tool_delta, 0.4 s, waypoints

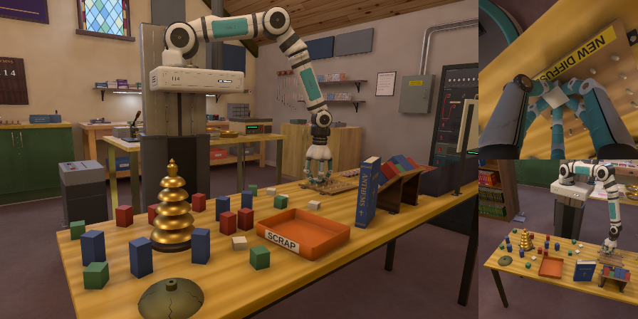R 331 307 1172, -1 100 0, 61 1 -79, 27, tips 0 -27 146, 21 -6 145, 12 15 145, -12 15 145, -21 -7 146. Camera 1055, 0 19 98, 100 -2 0

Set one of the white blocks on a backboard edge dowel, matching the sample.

R499498515500500500482t500522489i473508483m484480483r516480483l527509483
